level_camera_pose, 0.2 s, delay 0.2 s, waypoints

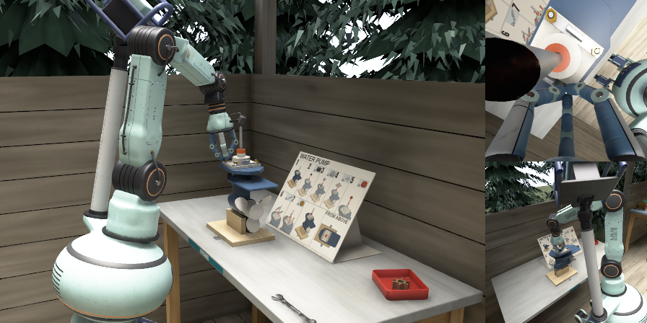R -59 316 1679, 17 98 -7, -85 11 -51, 5, tips 0 -9 145, 9 3 145, -10 8 148. Base. Camera 1313, 0 20 98, 100 0 0
R485579670517598493415511449005t500500500i500500500m500500500 B500500500

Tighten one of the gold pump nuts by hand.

R486580670512599495401512498000t500504498i490497496m514489492
